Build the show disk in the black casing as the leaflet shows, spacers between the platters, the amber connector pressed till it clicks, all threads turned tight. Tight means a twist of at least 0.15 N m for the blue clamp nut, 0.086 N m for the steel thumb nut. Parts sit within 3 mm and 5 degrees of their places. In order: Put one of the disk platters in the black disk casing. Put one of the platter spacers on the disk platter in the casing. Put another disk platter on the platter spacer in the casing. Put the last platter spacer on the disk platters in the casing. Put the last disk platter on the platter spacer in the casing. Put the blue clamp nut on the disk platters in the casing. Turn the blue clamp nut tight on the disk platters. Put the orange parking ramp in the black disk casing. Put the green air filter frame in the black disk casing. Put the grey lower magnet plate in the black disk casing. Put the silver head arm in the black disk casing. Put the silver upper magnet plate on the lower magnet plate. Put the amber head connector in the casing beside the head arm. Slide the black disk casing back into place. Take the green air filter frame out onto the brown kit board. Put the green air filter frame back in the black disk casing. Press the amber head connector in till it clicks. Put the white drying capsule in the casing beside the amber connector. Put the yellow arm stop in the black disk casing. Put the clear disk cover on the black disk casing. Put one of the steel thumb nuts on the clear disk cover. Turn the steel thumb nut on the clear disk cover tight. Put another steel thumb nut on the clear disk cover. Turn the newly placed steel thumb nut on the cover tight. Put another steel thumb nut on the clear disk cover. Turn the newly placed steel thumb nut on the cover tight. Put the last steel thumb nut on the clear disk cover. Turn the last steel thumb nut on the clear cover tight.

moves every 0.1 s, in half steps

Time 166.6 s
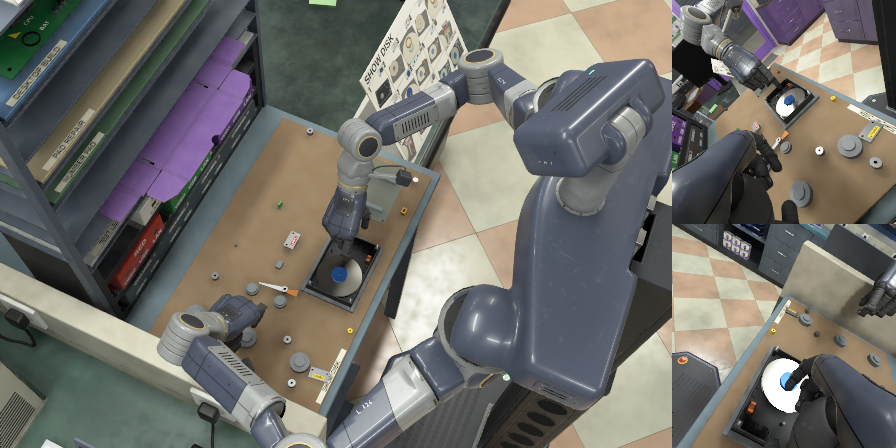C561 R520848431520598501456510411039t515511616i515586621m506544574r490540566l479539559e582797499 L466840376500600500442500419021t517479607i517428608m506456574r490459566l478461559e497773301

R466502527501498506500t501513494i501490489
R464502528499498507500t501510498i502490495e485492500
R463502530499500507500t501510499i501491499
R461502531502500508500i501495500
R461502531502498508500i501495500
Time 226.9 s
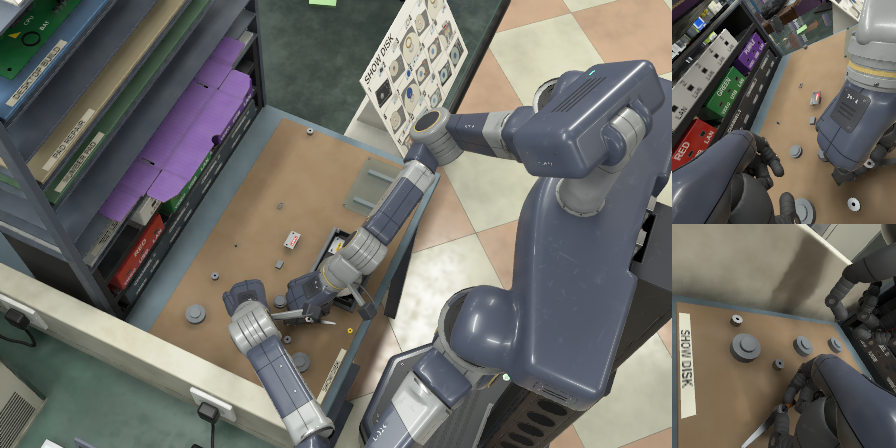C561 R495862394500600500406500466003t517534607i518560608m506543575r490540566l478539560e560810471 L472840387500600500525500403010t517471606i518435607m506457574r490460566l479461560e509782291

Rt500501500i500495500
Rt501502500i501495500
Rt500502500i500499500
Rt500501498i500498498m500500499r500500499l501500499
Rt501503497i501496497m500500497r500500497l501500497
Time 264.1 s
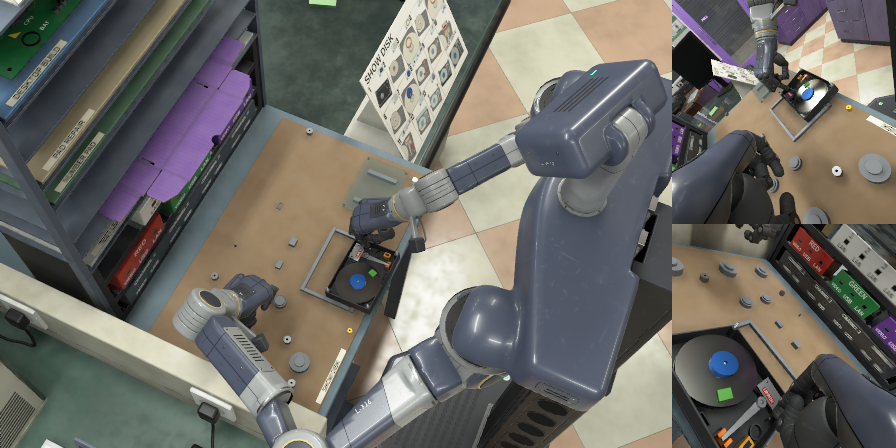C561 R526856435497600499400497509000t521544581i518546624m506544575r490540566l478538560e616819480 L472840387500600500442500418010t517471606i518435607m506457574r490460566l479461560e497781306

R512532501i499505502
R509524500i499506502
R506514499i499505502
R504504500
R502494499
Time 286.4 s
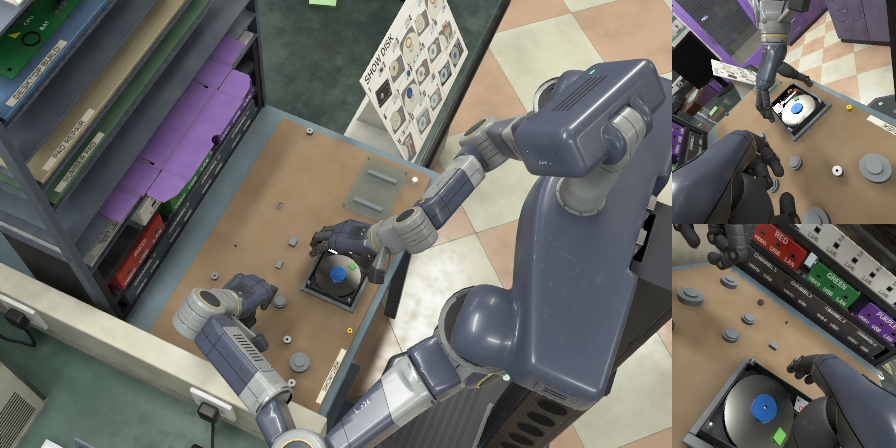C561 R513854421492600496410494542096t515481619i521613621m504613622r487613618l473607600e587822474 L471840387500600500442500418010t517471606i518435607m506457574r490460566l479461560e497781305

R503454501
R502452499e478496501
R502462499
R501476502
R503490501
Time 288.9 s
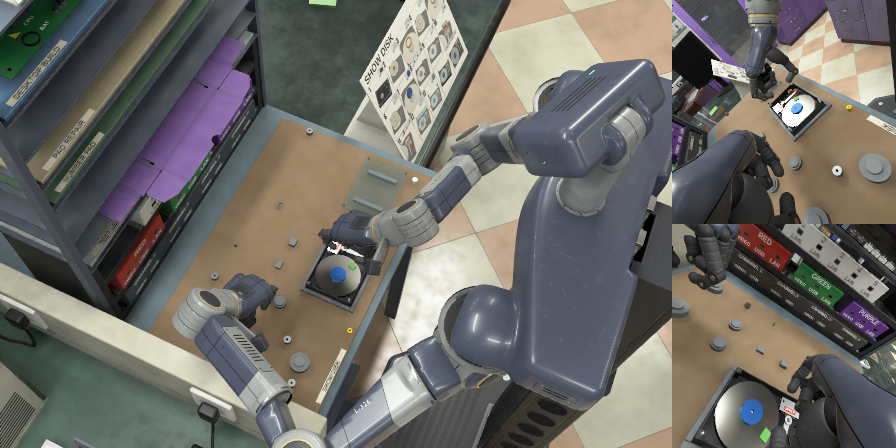C561 R514845422495600495413498550025t516520607i516576608m507543575r490541567l478539560e583822471 L471840387500600500442500418010t517471606i518435607m506457574r490460566l479461560e497781305

R505504502500506496500t501509500i501489500
R507504501498506496500t500498499i500499499m500500499r500500499
R507506501498508496500t500502499i501496498m500500497r500500497l501500498
R508508503500510496500t500499500i500497500m499500500r500499500l501500500
R508508503500510496500t500501501m500500501r500500501
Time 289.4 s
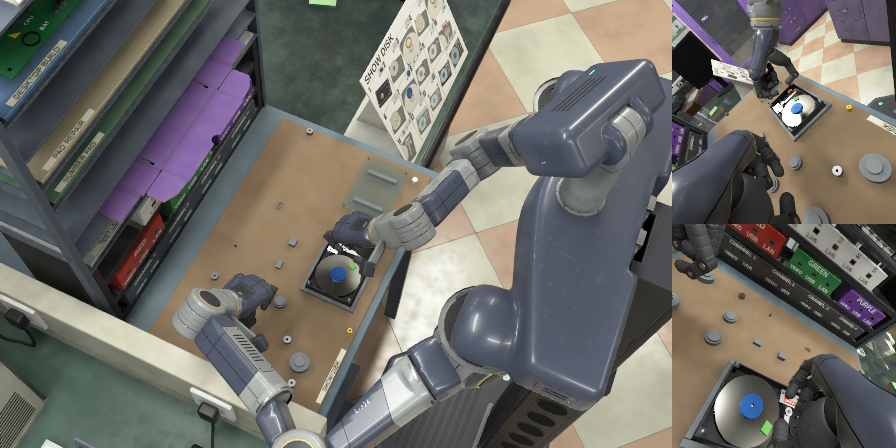C561 R516847422499600495418502557013t517527606i517566607m506543573r490540565l479539559e582823469 L471840387500600500442500418010t517471606i518435607m506457574r490460566l479461560e497781305

R508508503500510496500t500502501i500498501l500500501
R508508503500510496500t501506498i501495498m500500499r500500499l500500499
R508508503498508496500t500502500i500499500m500501500r500500499l499500500
R508506503498508496500t501503499i501496499m500500499l500500499
R508506503500510496500t500499501i500502501m500500501r500500501l500500501
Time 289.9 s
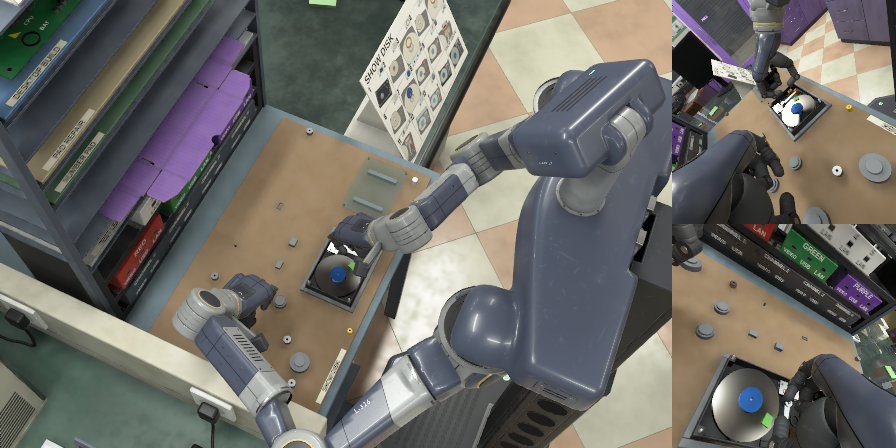C561 R517850423503600495423505564007t518531606i518562607m506543574r490540565l478539559e583824466 L471840387500600500442500418010t517471606i518435607m506457574r490460566l479461560e497781305

R507508501500510496500
R507508501500510496500
R505508502
R503506503499502498500
R503506503
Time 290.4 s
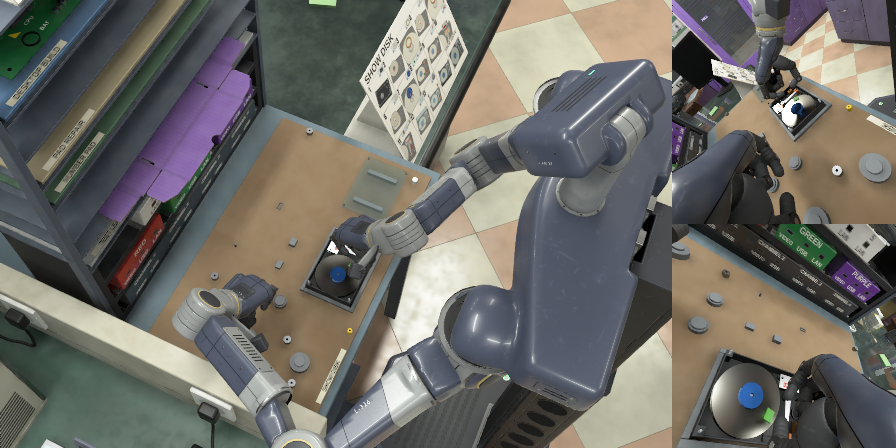C561 R518852423505600494427508568009t517530606i518565608m506543574r490540566l478539560e582825465 L471840387500600500442500418010t517471606i518435607m506457574r490460566l479461560e497781305

R503506501500502500500
R504506500500502500500
R504506500500502500500
R503506501e497498503
R503506501500502500500
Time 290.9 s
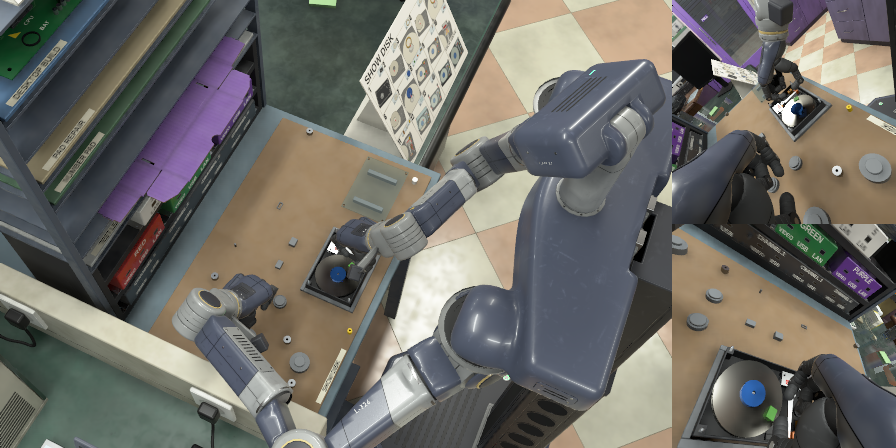C561 R518854423506600494428508569009t517530606i518565608m506543574r490540566l478539560e583825464 L471840387500600500442500418010t517471606i518435607m506457574r490460566l479461560e497781305

R503506503
R503504501499502498500
R503502501
hold
hold
hold
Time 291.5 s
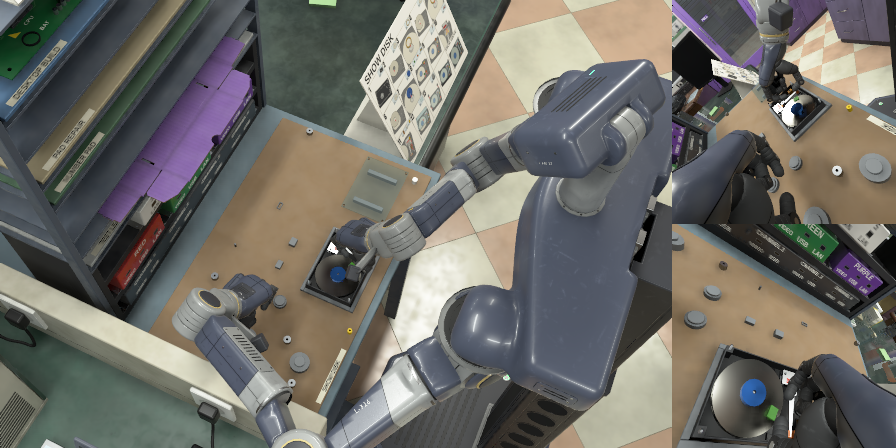C561 R518855423506600494429509570009t517530606i518565608m506543574r490540566l478539560e583825464 L471840387500600500442500418010t517471606i518435607m506457574r490460566l479461560e497781305

R503514501
R502526499
R502526499
R503520501
R503512501
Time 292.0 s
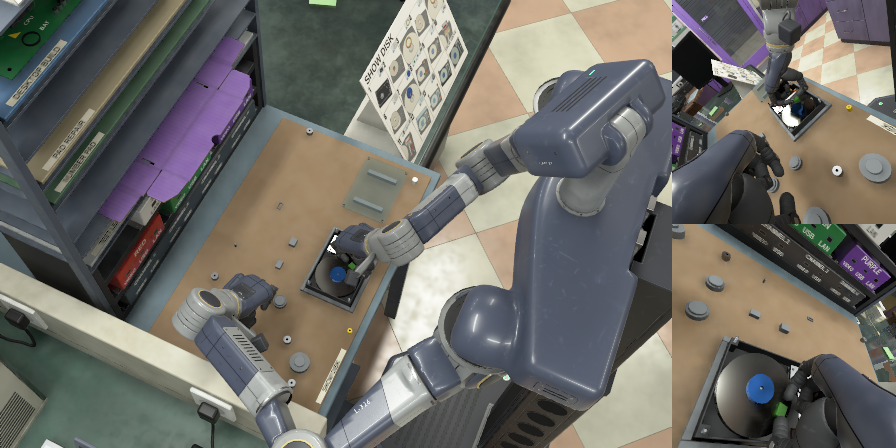C561 R518861423507600494429509570009t517530606i518565608m506543574r490540566l478539560e586826464 L471840387500600500442500418010t517471606i518435607m506457574r490460566l479461560e497781305

hold
hold
Rt500505500i500495500
hold
Ri500495500
Ri501495500
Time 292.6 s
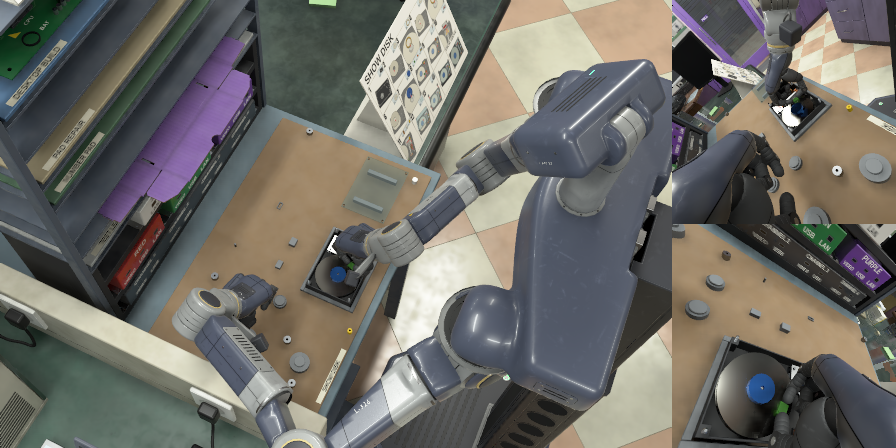C561 R518861423506600494429509570003t517534607i518560608m506543574r490540566l478539560e586827464 L471840387500600500442500418010t517471606i518435607m506457574r490460566l479461560e497781305

Rt500499500i500499500
Rt500499499i500498499m500500499r500500499l501500499
Rt500502498i500497498m500500497r500500497l501500497
Rt501504498i501495498
Rm500500497r500500497l501500497
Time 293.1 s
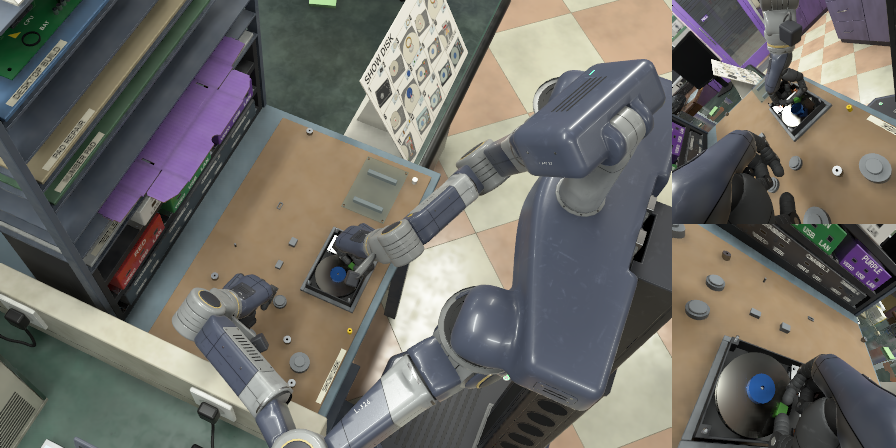C561 R518861423506600494429509570003t518533607i518559608m506543572r490540564l479539557e586827464 L471840387500600500442500418010t517471606i518435607m506457574r490460566l479461560e497781305

Rm500500497r500500497l501500497
Rt500504498m500500497r500500497
Rm500500497r500500497l500500498
Rm500500497r500501497l500501498
R503496501
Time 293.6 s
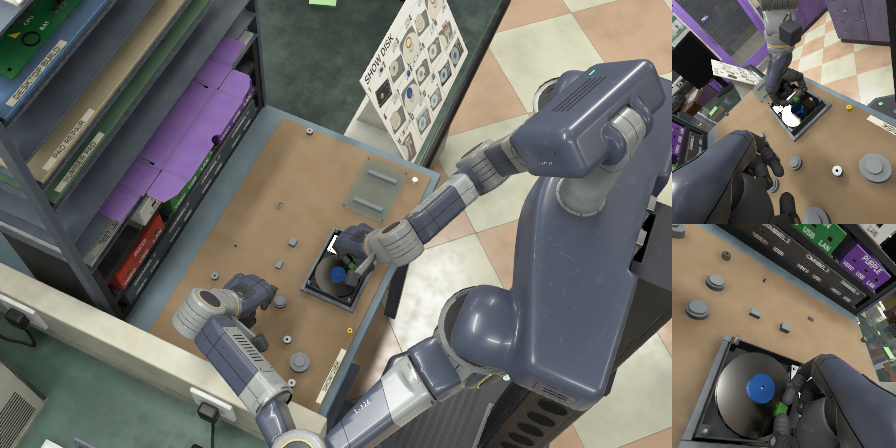C561 R518861423506600494429509570003t518533607i518558608m506543567r490540560l479539554e586827464 L471840387500600500442500418010t517471606i518435607m506457574r490460566l479461560e497781305

R503488501m500500497
R502478504m500501498r499501499l500501499
R499470507500498500500
R485472525500490500500e487486524
R465480554500480500500r500501499e496480544
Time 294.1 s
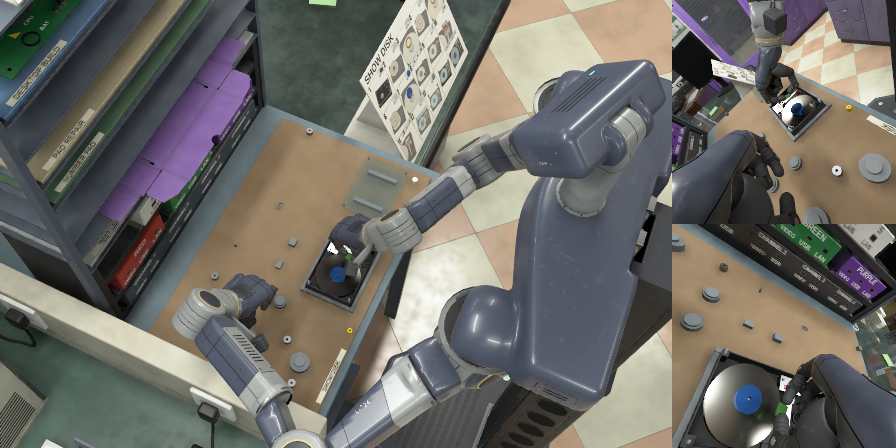C561 R515855427507600494426509566004t518533607i518558608m506544565r490541558l478541552e584825466 L471840387500600500442500418010t517471606i518435607m506457574r490460566l479461560e497781305

R451490575500474500500e507476554
R443496586500470500500e511472557
R446502582501470502500e510472550
R455508569499474503500e510478540
R469520547498482501500e509486524
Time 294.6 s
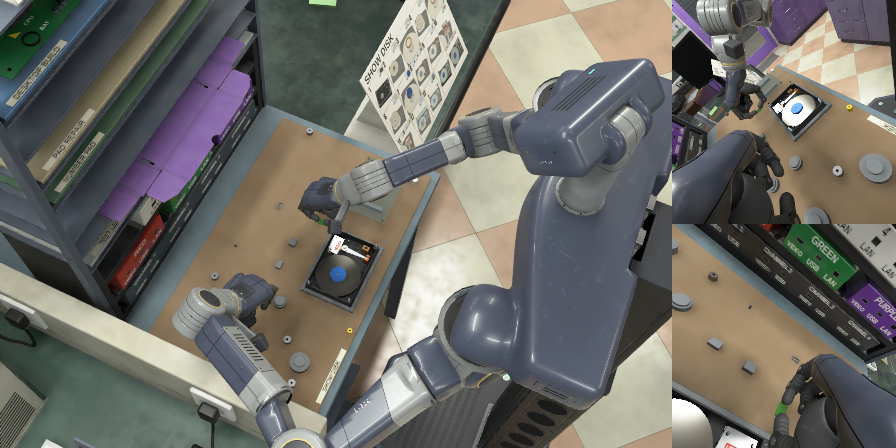C561 R502855446508600496412509547004t518533607i518558608m506544565r490542557l479541552e586818479 L471840387500600500442500418010t517471606i518435607m506457574r490460566l479461560e497781305

R485534525500490500500e510498507
R495538509501496502500e512506497
R501530502e509506496
R503520501
R502516499
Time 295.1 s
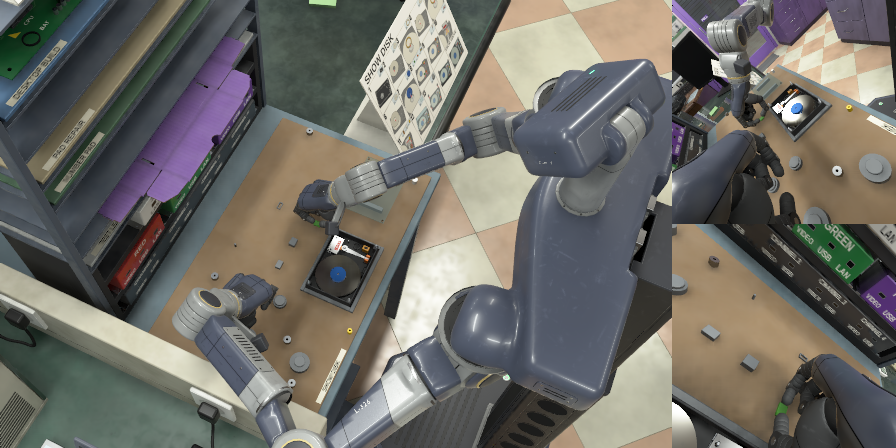C561 R500864450508600496410509542004t518533607i518558608m506544565r490542557l479541552e588819480 L471840387500600500442500418010t517471606i518435607m506457574r490460566l479461560e497781305

R502512499
hold
hold
Rt500503498i500497498
Rt500501500i500499500
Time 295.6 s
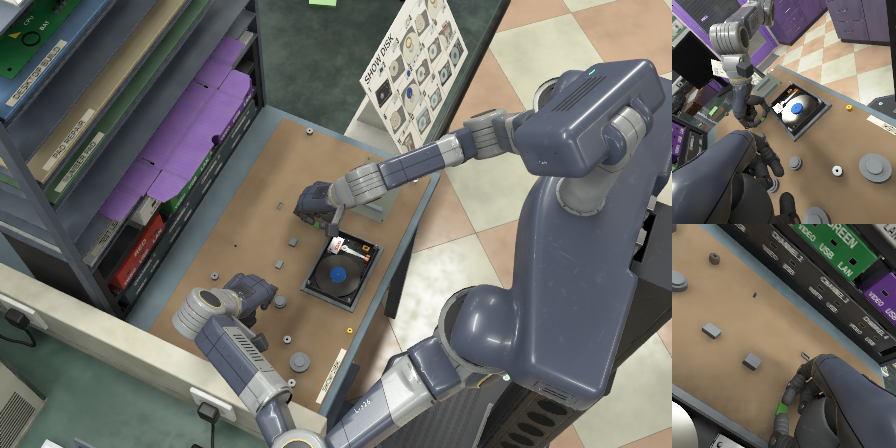C561 R499865450508600496410509543004t518533607i518558608m506544565r490542557l479541552e588819479 L471840387500600500442500418010t517471606i518435607m506457574r490460566l479461560e497781305

Rt500499500i500501500
Rt500497500i500502500
Rt500496500i500504500
hold
Rt500497500i499504500
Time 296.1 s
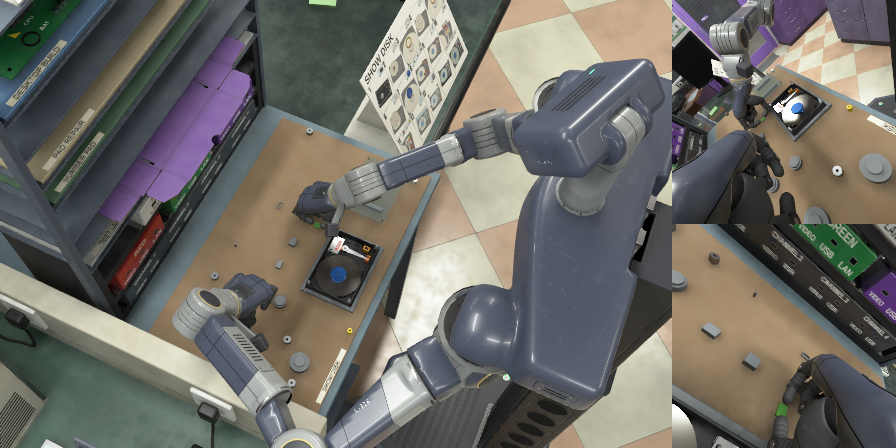C561 R499865450508600496410509543007t518530607i518561607m506544565r490542557l479541552e588819479 L471840387500600500442500418010t517471606i518435607m506457574r490460566l479461560e497781305

Rt500497500
Ri499503501
R504492500t500497501i500502501
R504484500
R504476498i501500500
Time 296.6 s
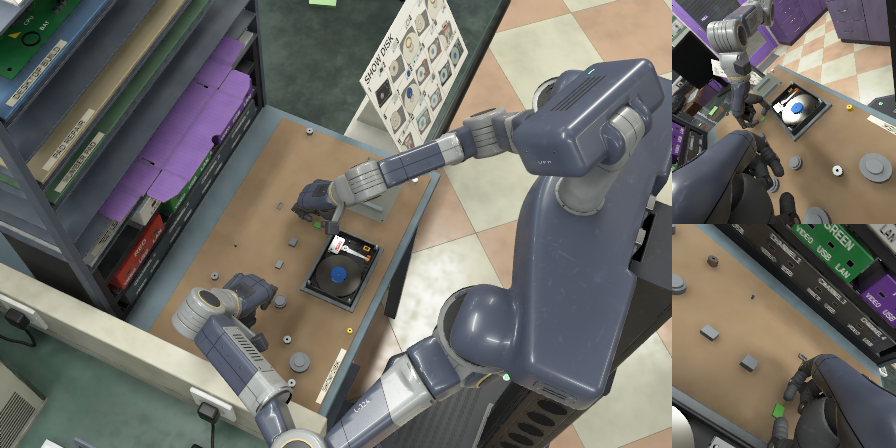C561 R499863450508600496410509543011t517529607i518564608m506544565r490542557l479541552e588819479 L471840387500600500442500418010t517471606i518435607m506457574r490460566l479461560e497781305

R504470498t501497501i500499500
R502460499
R500450500t500502500i499500500m500499504r500500503l500499503
R501456502m500500506r500499504l500499504
R503468501t500503499m500499507r500499503l500499503e486486513
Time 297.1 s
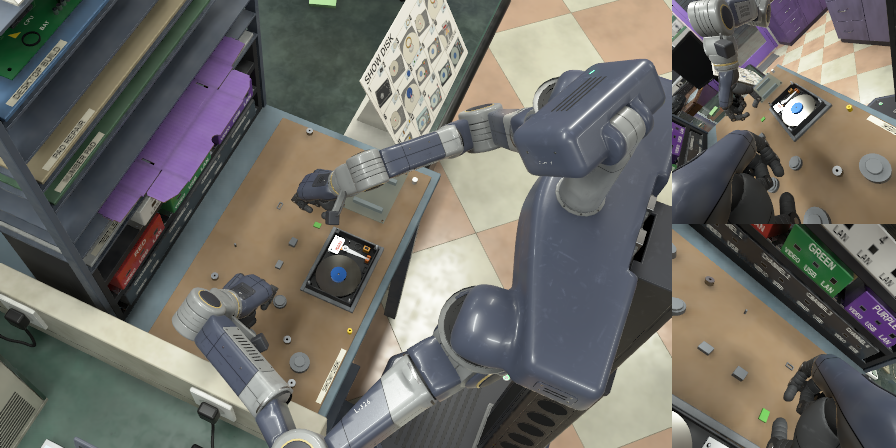C561 R500852450508600496410509543010t518528607i518564608m506544569r490541561l478540555e585817481 L471840387500600500442500418010t517471606i518435607m506457574r490460566l479461560e497781305

R503482501t500502499m500500505r500500502l500500502
Rm500500504r500500502l500500502
R502498499
Rr500500502
R503500501498498501500r500500502l501500502
R501500502493484499500r500500502
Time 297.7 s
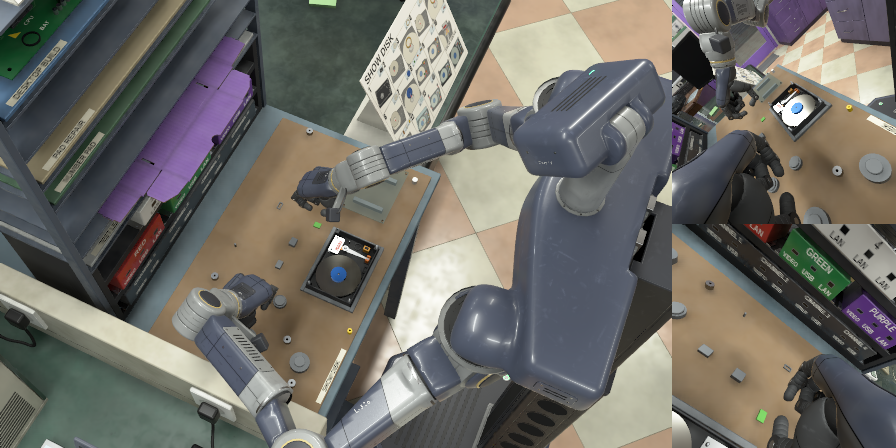C561 R500851450508600496410509542009t518530606i518564608m507544574r490541564l478540558e585815483 L471840387500600500442500418010t517471606i518435607m506457574r490460566l479461560e497781305

R501500502488468497500
R501500502482454495500r500499501l500499501
R501500502478442495500r500499501
R499500503474436497500
R499500503472436496500
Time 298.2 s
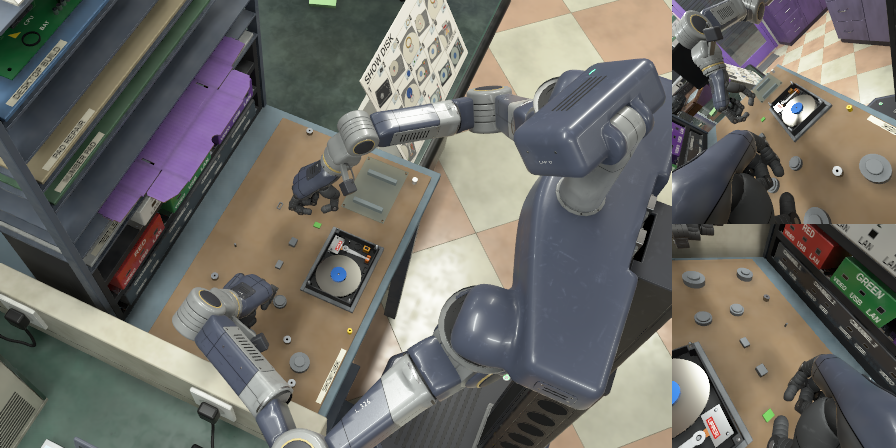C561 R499851449517597484402517495009t518530606i518564608m507544574r490540566l478539560e588811489 L471840387500600500442500418010t517471606i518435607m506457574r490460566l479461560e497781305

R498500501473436495500
R496500500473434495500
R496500500472434496500
R497500499472434496500
R499500498473434495500
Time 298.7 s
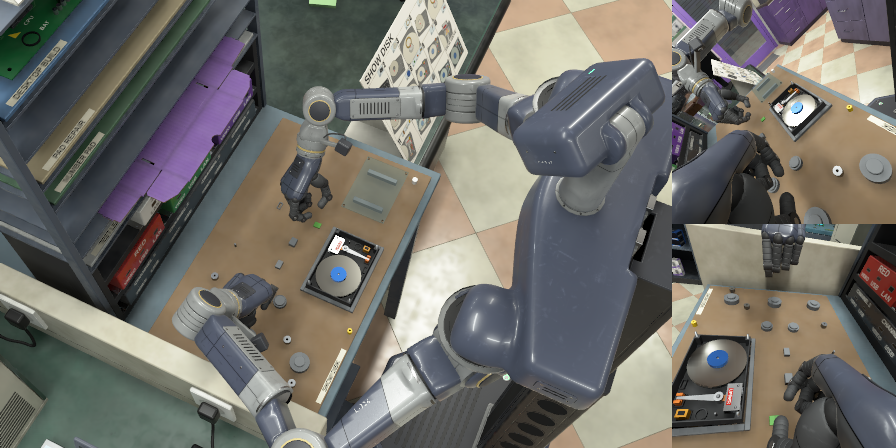C561 R499851450538590476429511430009t518530606i518564608m507544574r490540566l478539560e575804490 L471840387500600500442500418010t517471606i518435607m506457574r490460566l479461560e497781305

R498502496474436497500
R498514496479446497500
R501528497483458497500
R502534499490478498500
R503532501
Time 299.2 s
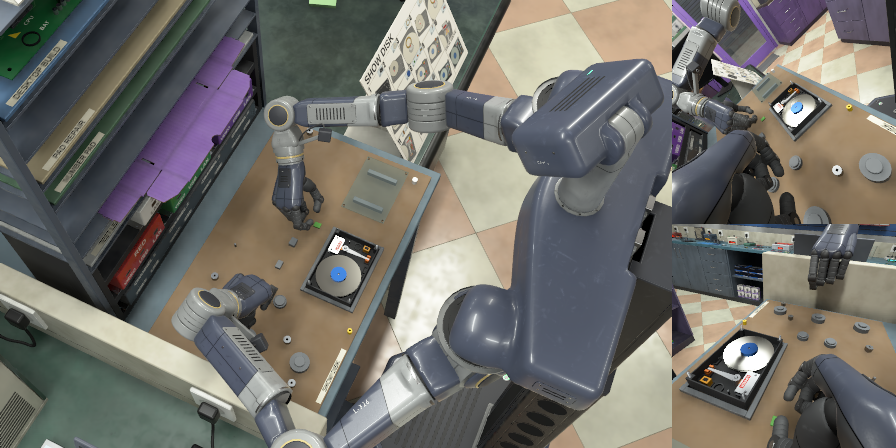C561 R498856449549585478460500408009t518530606i518564608m507544574r490540566l478539560e556798480 L471840387500600500442500418010t517471606i518435607m506457574r490460566l479461560e497781305

R505520502
R504508500501500502500
R503500501
hold
hold
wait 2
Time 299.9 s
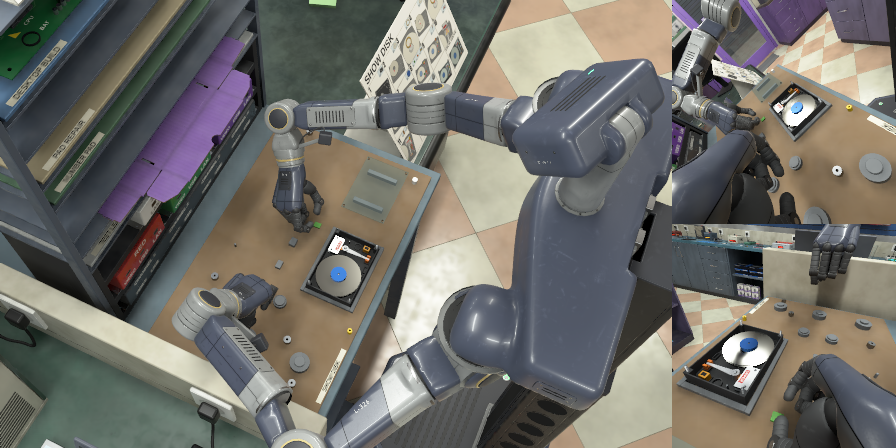C561 R498859449548585479460500408009t518530606i518564608m507544574r490540566l478539560e555798479 L471840387500600500442500418010t517471606i518435607m506457574r490460566l479461560e497781305

R504496500
hold
hold
hold
R503514501
R503528501
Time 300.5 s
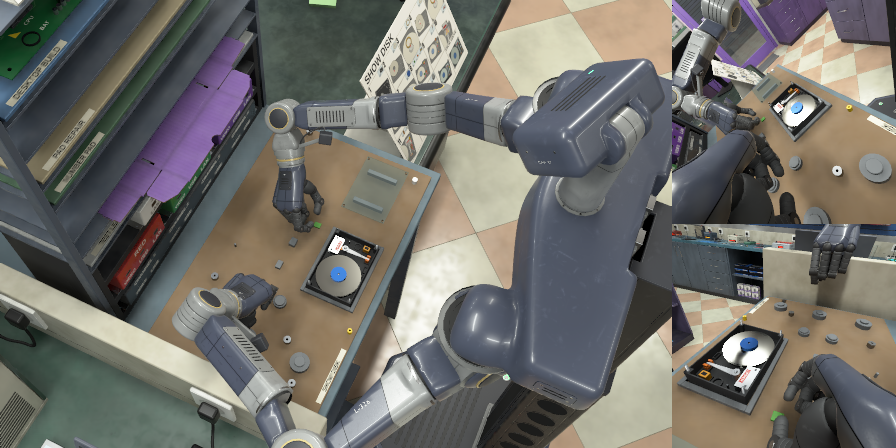C561 R498859449548585479460500408009t518530606i518564608m507544574r490540566l478539560e555799479 L471840387500600500442500418010t517471606i518435607m506457574r490460566l479461560e497781305

R503528501
R504520500
R504510500
hold
hold
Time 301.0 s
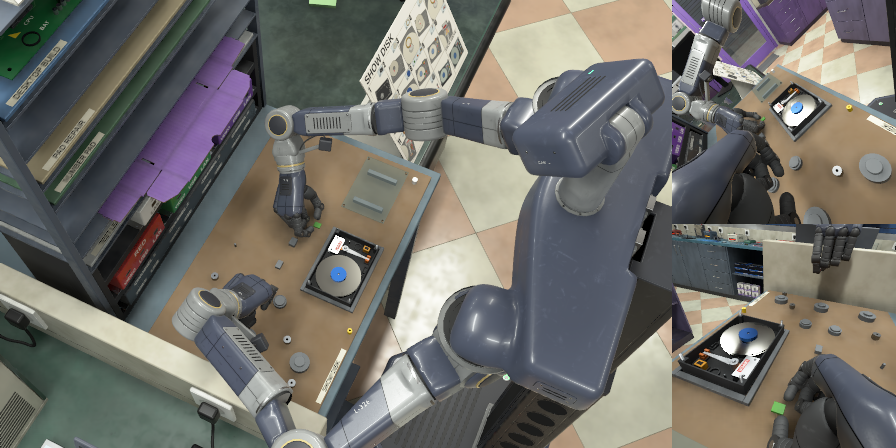C561 R498865449548585479460500408009t518530606i518564608m507544574r490540566l478539560e553799476 L471840387500600500442500418010t517471606i518435607m506457574r490460566l479461560e497781305

Rt500504500i501496500
Rt500505500i501495500
hold
Ri500495500
Ri500495500
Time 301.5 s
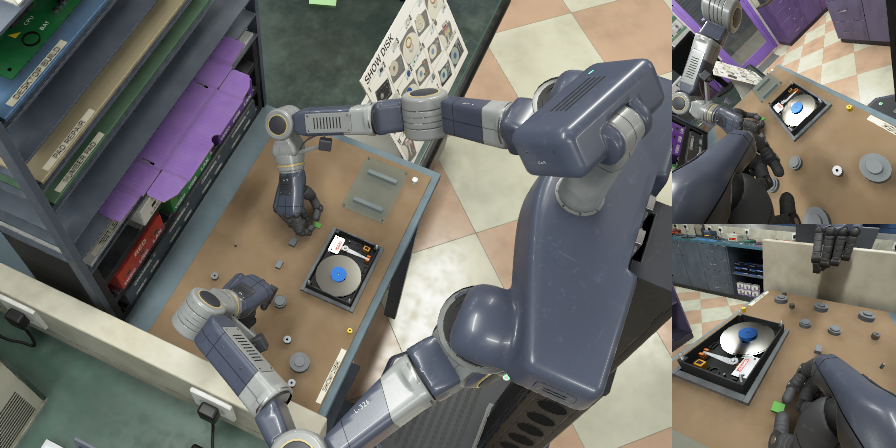C561 R498865449548585479460500408002t518535606i518559608m506544574r490540566l478539560e553799476 L471840387500600500442500418010t517471606i518435607m506457574r490460566l479461560e497781305

Rt500501500i501495500
Rt500498500i500499500
Rt500501498i500498498m500500499r500500499l501500499
Rt500502498i500498498m500500497r500500497l501500497
Ri501497498
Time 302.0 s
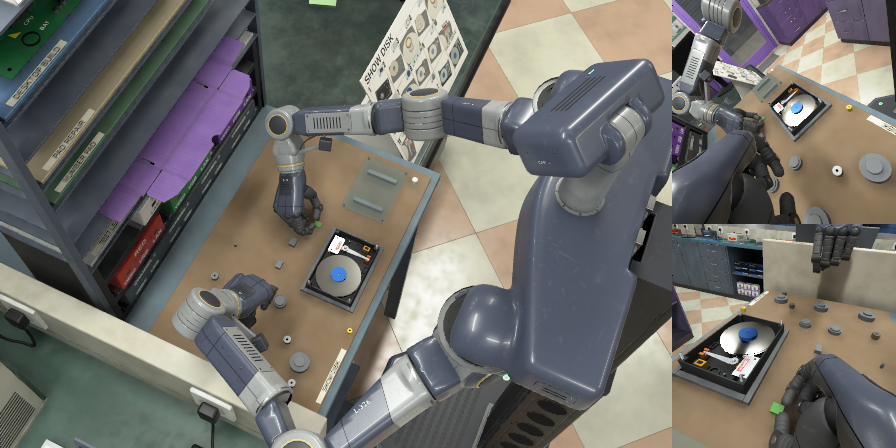C561 R498865449548585479460500408001t518534606i519557608m507544574r490540565l479539559e553799476 L471840387500600500442500418010t517471606i518435607m506457574r490460566l479461560e497781305

Ri501497499m500500497r500500497l501500497
Rt500501499i500497499m500500497r500501497l500501498
Rm500500497
Rl500501499
R502492499
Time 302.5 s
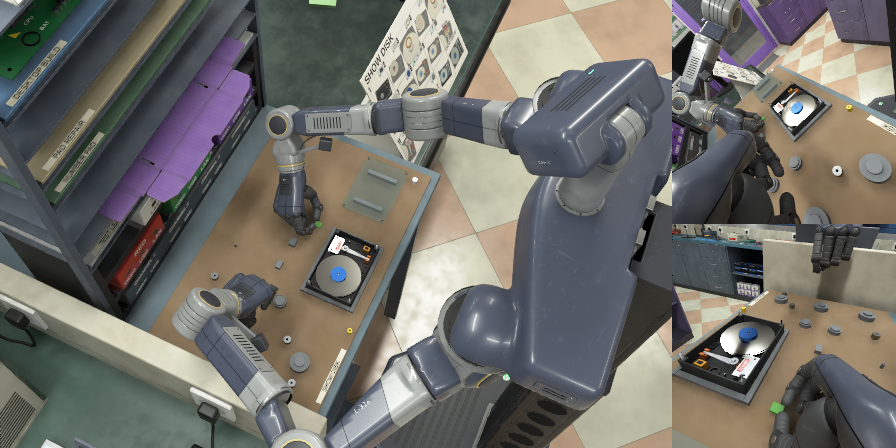C561 R498865449548585479460500408001t518534606i518557608m507544568r490541561l479540555e553799476 L471840387500600500442500418010t517471606i518435607m506457574r490460566l479461560e497781305

R503486497501500502500e503494512
R505482491505502511500
R505482482509504520500
R506482475513504527500
R506482471514504531500
